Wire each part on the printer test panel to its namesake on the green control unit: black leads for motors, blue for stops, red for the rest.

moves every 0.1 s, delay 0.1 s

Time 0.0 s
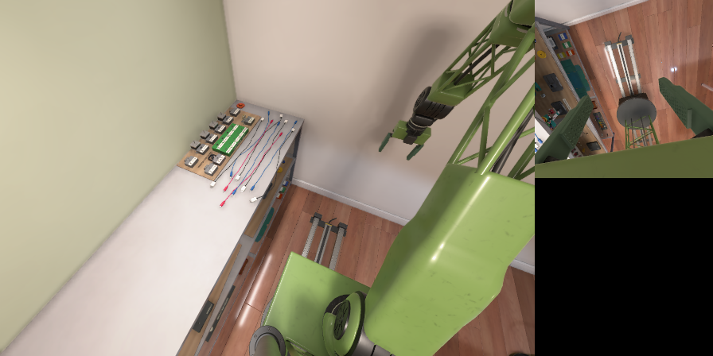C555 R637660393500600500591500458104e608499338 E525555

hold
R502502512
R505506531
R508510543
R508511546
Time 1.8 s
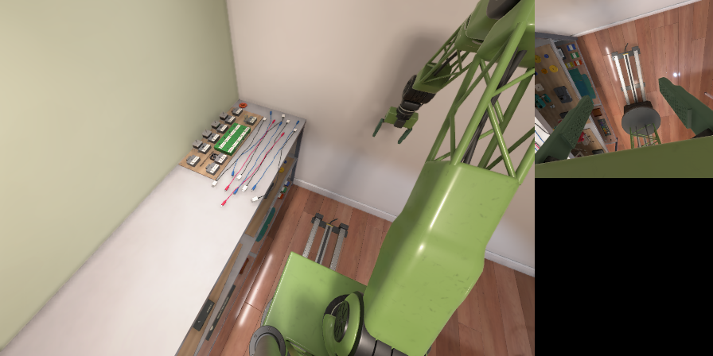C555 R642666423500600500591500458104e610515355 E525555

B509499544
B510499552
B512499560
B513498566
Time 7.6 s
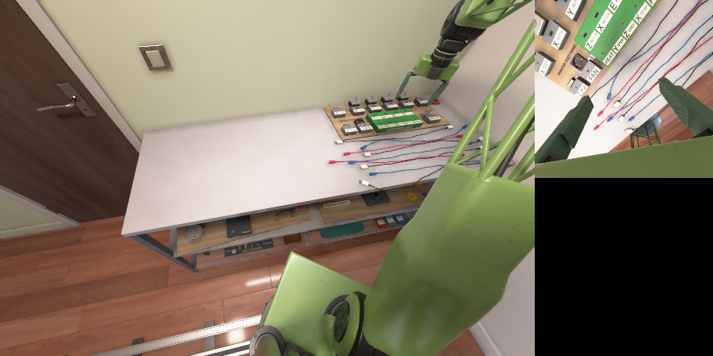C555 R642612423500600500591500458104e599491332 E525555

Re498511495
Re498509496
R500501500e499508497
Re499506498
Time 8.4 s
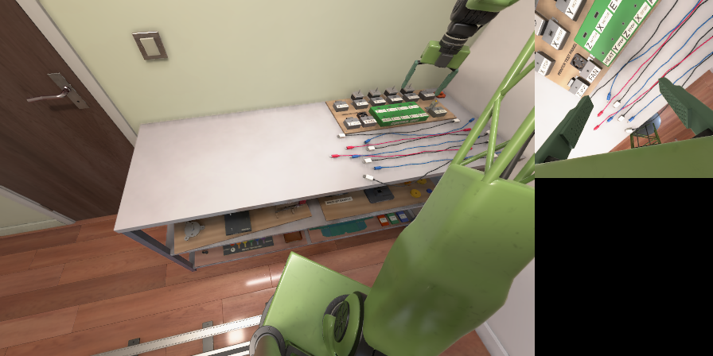C555 R642603423500600500591500458104e598489329 E525555

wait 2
E486500
E460500
E426500
E396500
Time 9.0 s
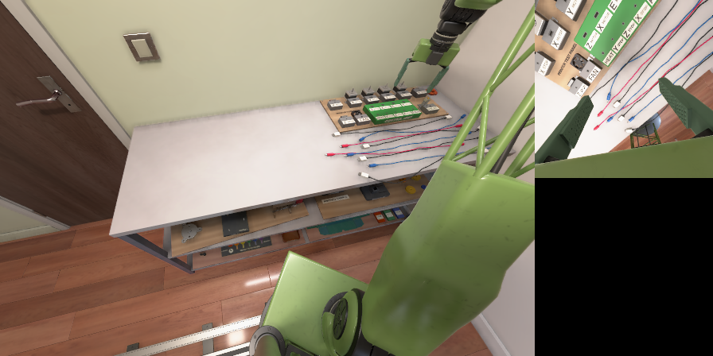C555 R631604430500600500593500463104e592489334 E522555

E380500
E380500
E398500
E430500
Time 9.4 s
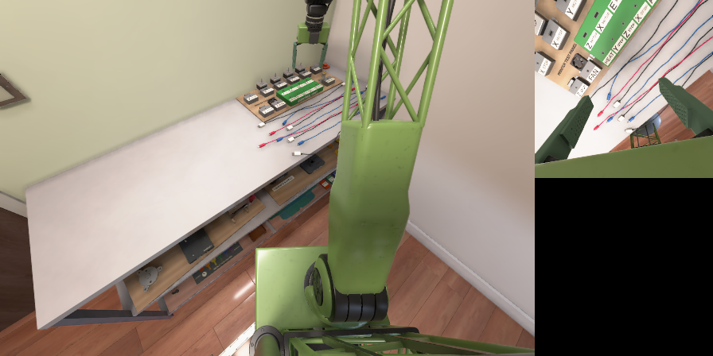C555 R541604467500600500600500503104e544489363 E498555

hold
hold
hold
hold
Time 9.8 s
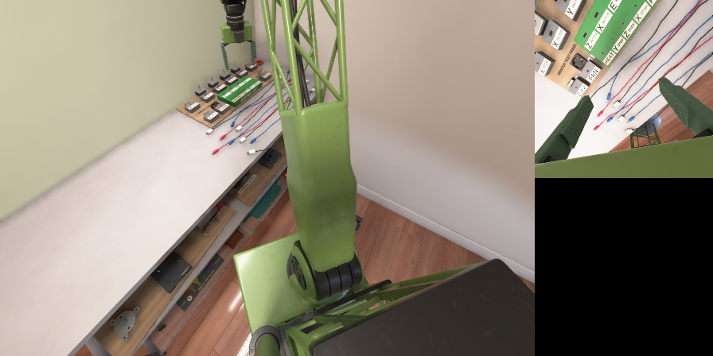C555 R469604469500600500594500533104e503489371 E481555

hold
hold
R499501499499501500460
R496503494497504499460
R493507489494509498460
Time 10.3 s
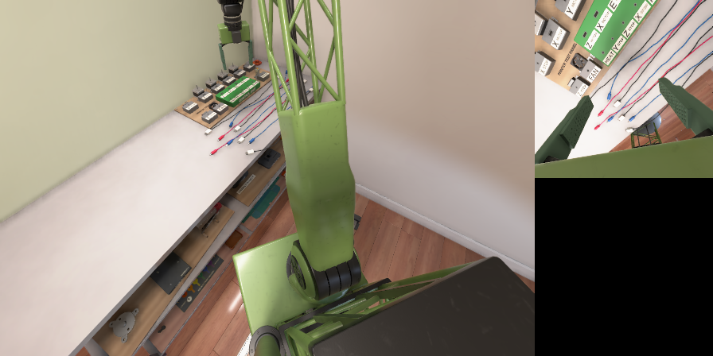C555 R467604468500600499595500532101e502490371 E480555

R489511484491512497460
R487515480489514498460
R486517478488515498465
R486518477488515499500
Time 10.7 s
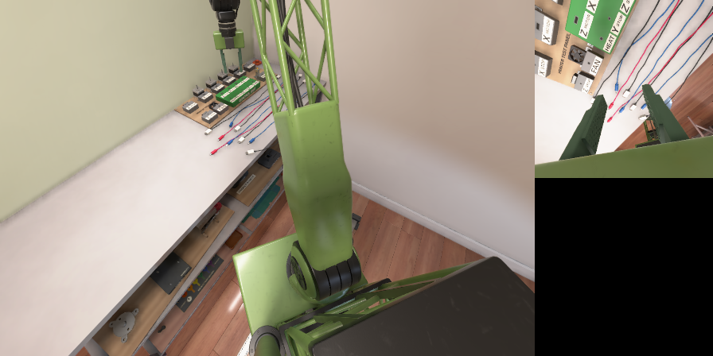C555 R463609461502599485599500513047e498492374 E480555

R484520477488515500500
R484518477488515500500
R483518478488515501500
R483519478488515502500
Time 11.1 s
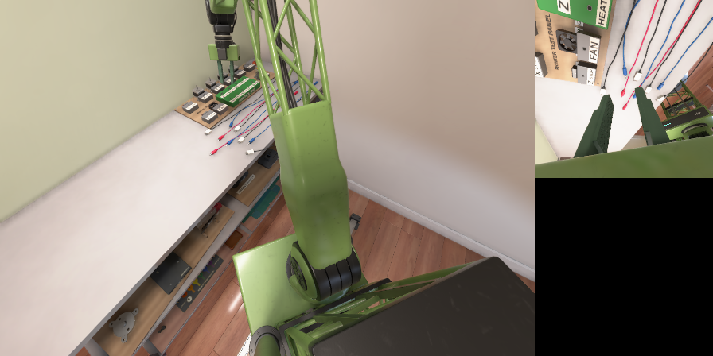C555 R456616452498595469600500493033e494497379 E480555

R485518478489515503500
R484519478489515503500
R484520479488515504500
R484521479489515505500
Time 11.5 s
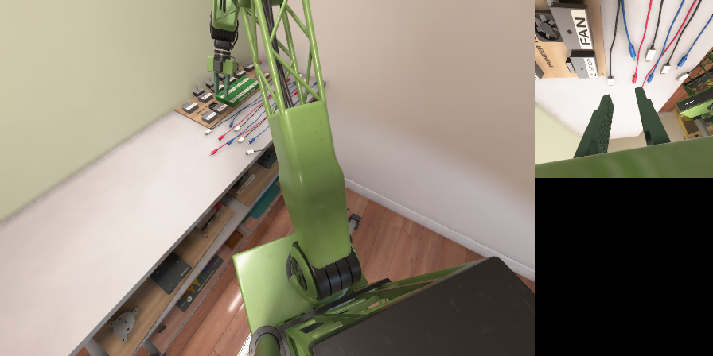C555 R448626441484587454595500468033e492501383 E480555

R485520480490515505500
R485521481489515505500
R486524484490515506500
R488525486491516507500
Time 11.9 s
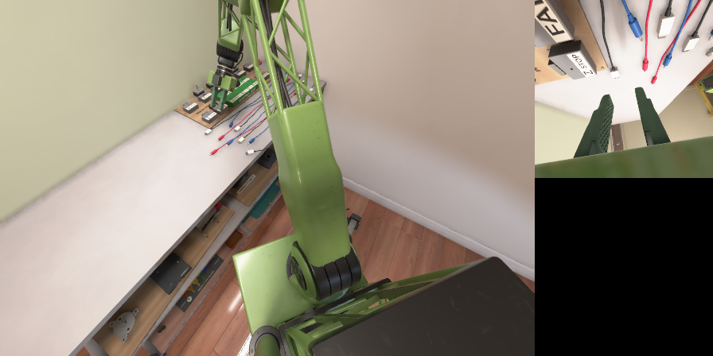C555 R442634433469579446586499449033e492505388 E480555

R491524489491516508500
R494524495491515508500
R497520498492514508500
R498515499494512507500
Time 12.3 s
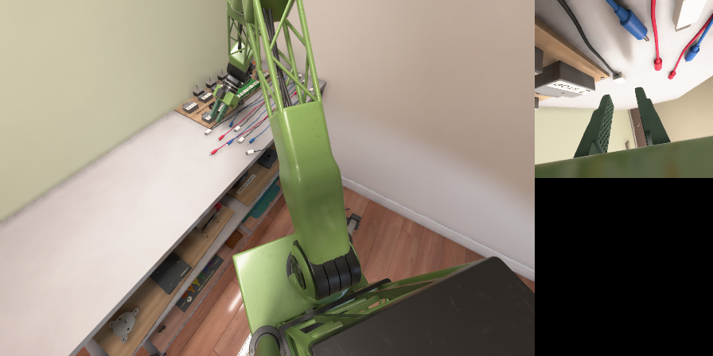C555 R438645428448566446572500430033e494512395 E480555

R499510501496509505500
R499506501497506504500
hold
hold
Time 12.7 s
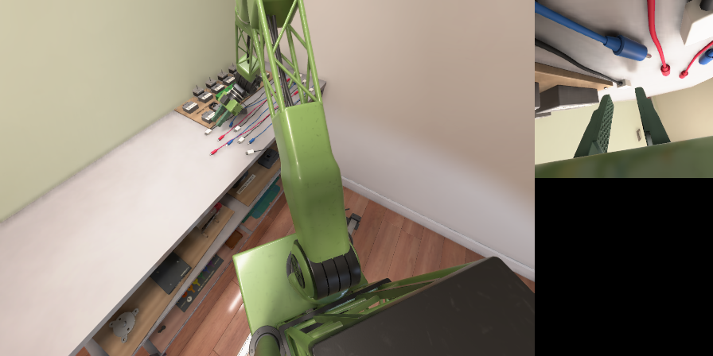C555 R437650428435557450561500421033e496516400 E480555

hold
hold
R493503494
R486505488
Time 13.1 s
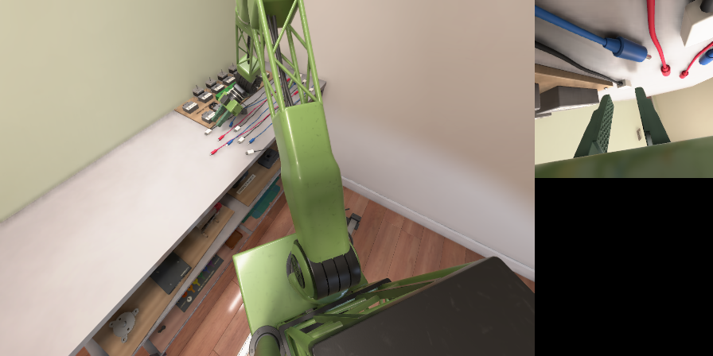C555 R437650428435557450561500421033e497516401 E480555

R483505486
R485505487
R489508490
R493510494
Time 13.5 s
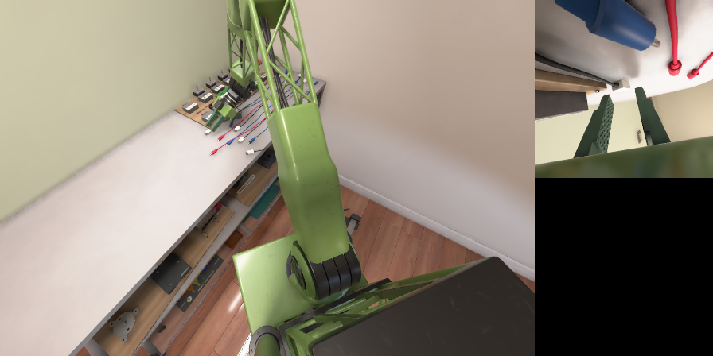C555 R431652423435557450561500421033e491516399 E480555

R497506498
hold
hold
R500500501500500499467
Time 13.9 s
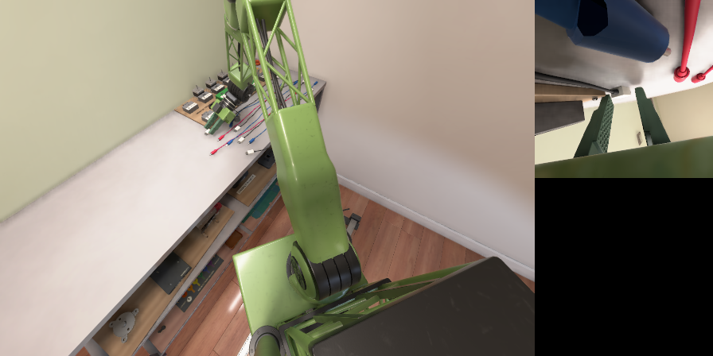C555 R429655421435557450561500421033e489518400 E480555

hold
R500500500
hold
hold
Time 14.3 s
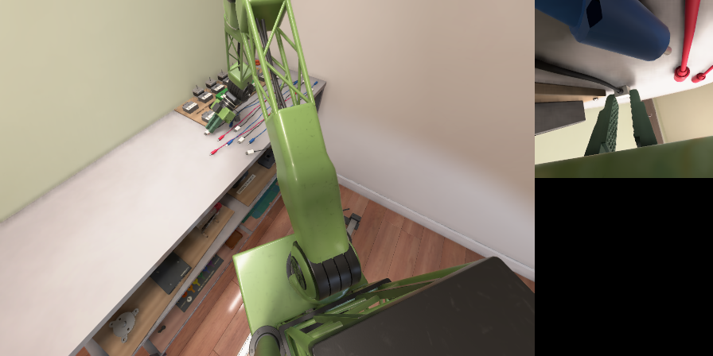C555 R429655421435558450561500421018e489518400 E480555

hold
R500497500502498499500
R501492500504493496500
R501487500506489494500
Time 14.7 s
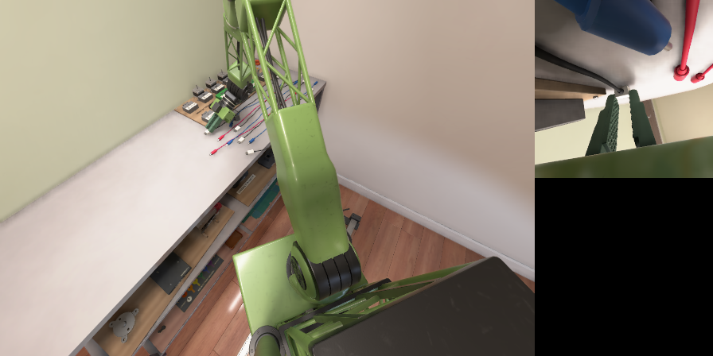C555 R429654421437559450563500422017e489517399 E480555

R501484500507487492500
R501481502508486491500
R501480505509486492500
R500482509510485493500
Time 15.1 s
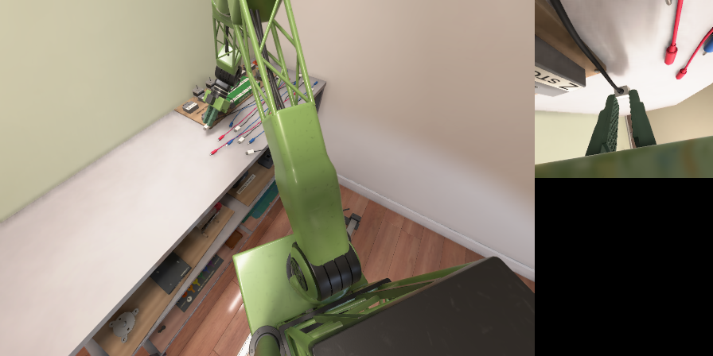C555 R430646422456572446577500436017e486511392 E480555

R499484513510485493500
R498486517511485493500
R497490519511486494500
R497493521511486495500
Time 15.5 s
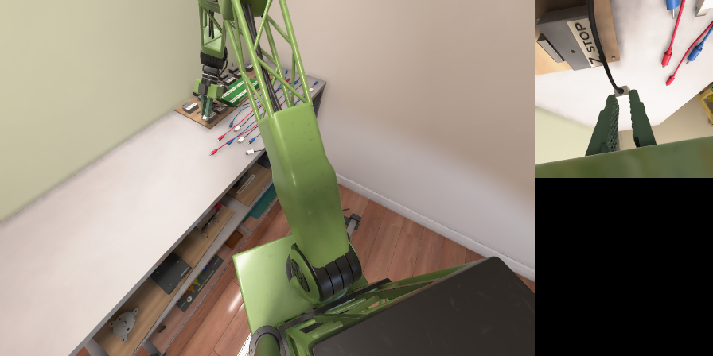C555 R429640429476584451590500455017e482507385 E480555

R497495523511485496500
R496497523512485496500
R496498523512486496500
R496498523512486497500
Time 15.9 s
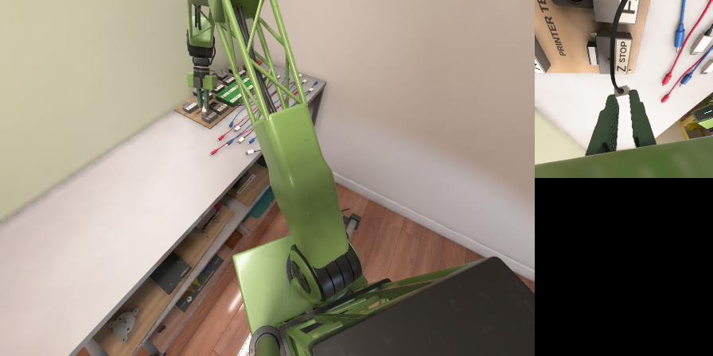C555 R428637439491592462597500476017e477507383 E480555

R496499524513485498500
R496499524513485499500
R495499523512486500500
R495500524512486501500
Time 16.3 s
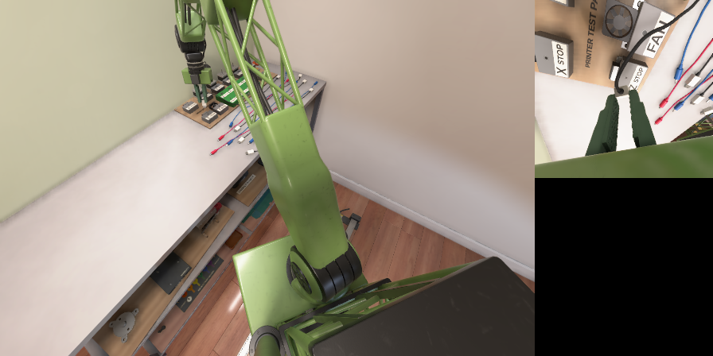C555 R426637449500598479600500499017e474507382 E480555

R495500524513485501500
R495500524513485501500
R495500524513486502500
R495500524512486503500
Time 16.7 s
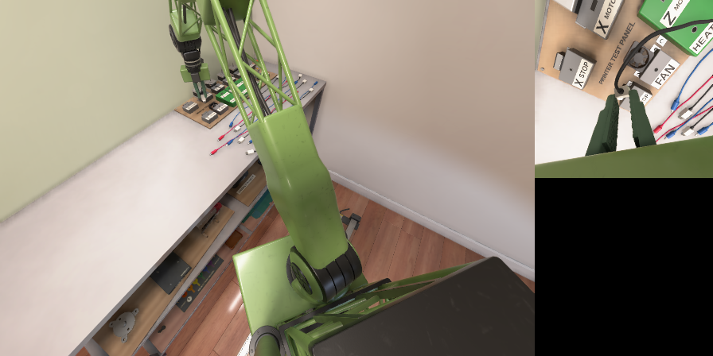C555 R424637460501600498598500521017e472507380 E480555

R494500524512486504500
R494501524512485505500
R495501524511485505500
R494501524511486506500
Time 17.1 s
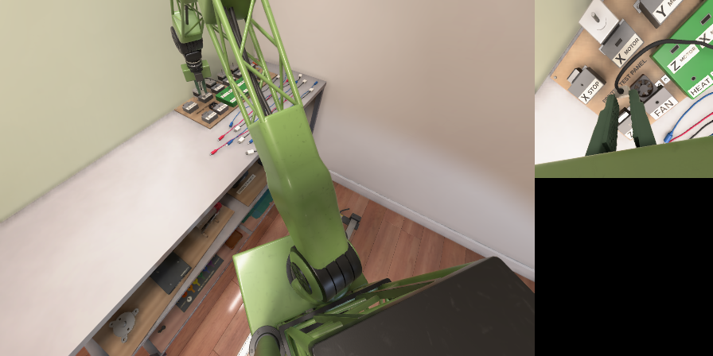C555 R421637470493599515591500542017e473507380 E480555

R493502523511486507500
R494502522511486507500
R494504522510486507500
R494506519508487507500
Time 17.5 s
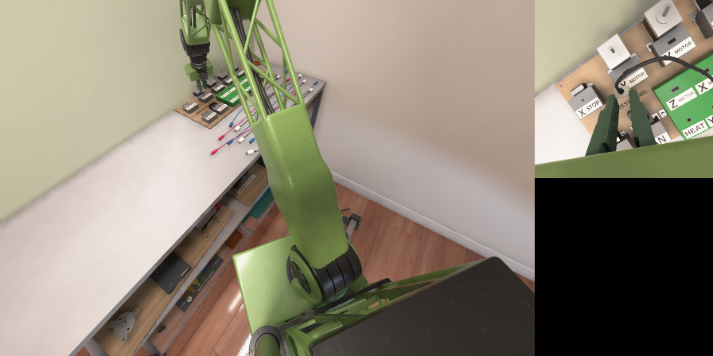C555 R418638481479594527579500561017e475508383 E480555

R496506514507489507500
R496505510506490506500
R497506507506490506500
R498507504505491506500
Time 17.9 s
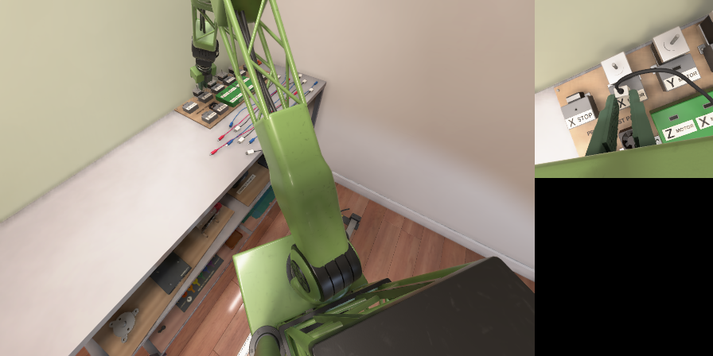C555 R416640486467589532569500572017e478510387 E480555

R499506502504492505500
R498506501504492504500
R499505501503494504500
R500503501502496503500
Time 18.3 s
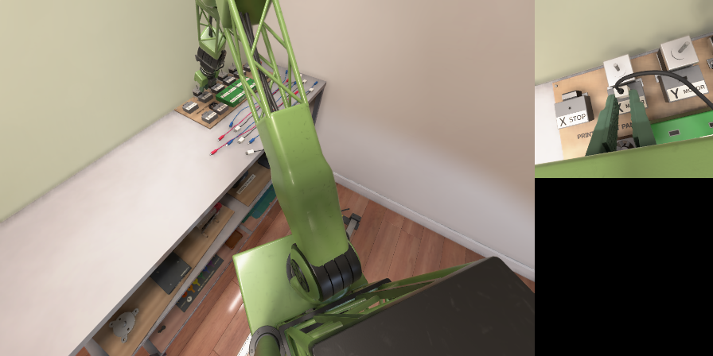C555 R416644487456583533559499581017e480512390 E480555

hold
hold
hold
hold
R500502499499500503500
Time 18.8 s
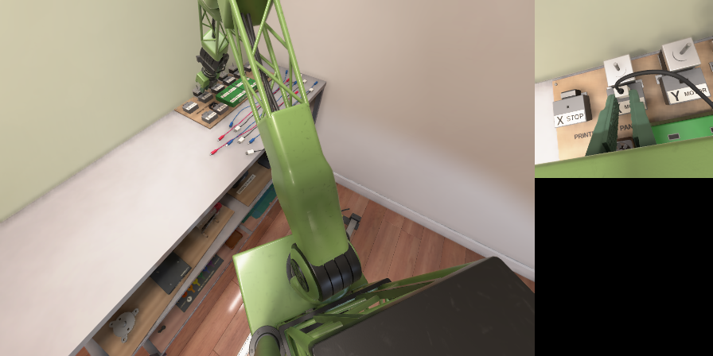C555 R416644488453582533557500582017e481512391 E480555

R499503499498500505500
R500505500
R500506500499500501500
R499509500
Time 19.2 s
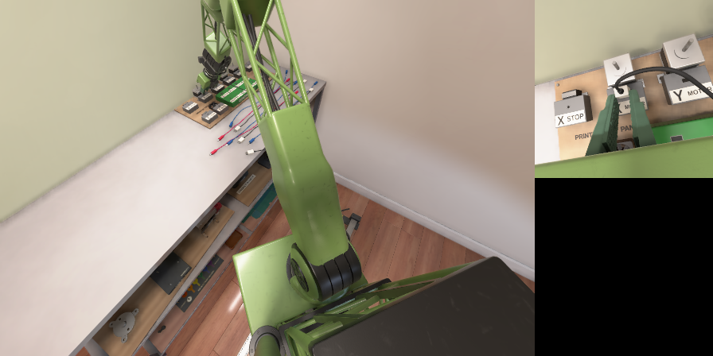C555 R416645487450581531557504582017e482513392 E480555

R499513500
R499515501
R499515501499500499500
R499514500
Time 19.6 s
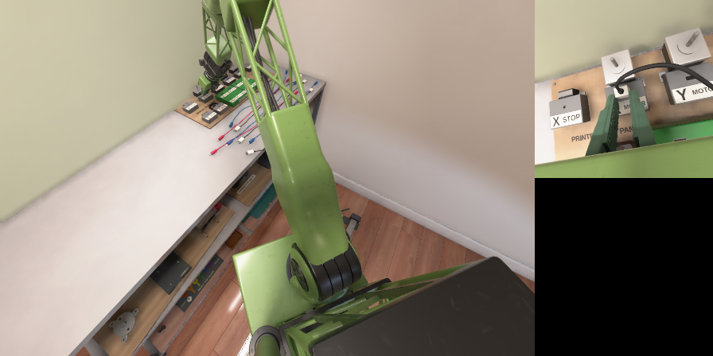C555 R415648488449580531557504582017e481515394 E480555

R499513500
R499508500
R500502500499500499500
R500501500
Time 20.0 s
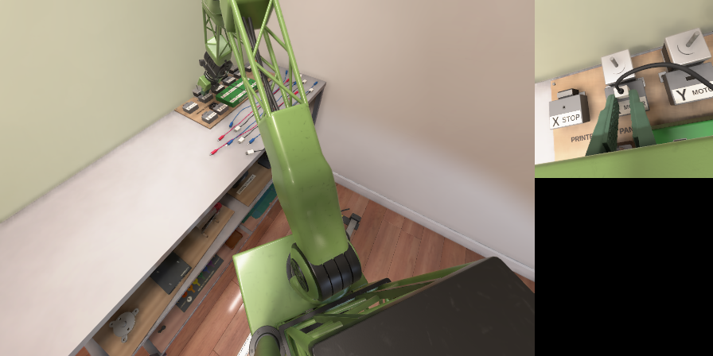C555 R415648488449580531557504582017e481515394 E480555

R500500500
hold
hold
R500500500500500500510
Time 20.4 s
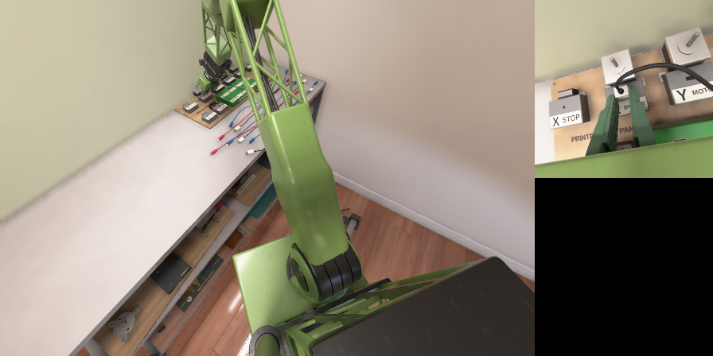C555 R416648487450581531557504582017e481515394 E480555

hold
hold
hold
R503495498
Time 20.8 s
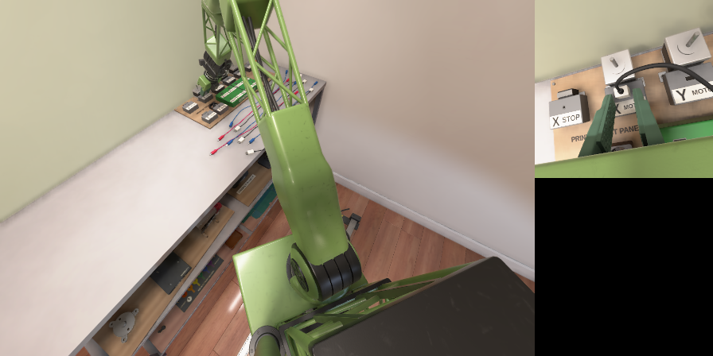C555 R416648487450581531557504582027e481515394 E480555

R508486495
R510479493499498499504
R507481495497494496500
R506484497496491493500
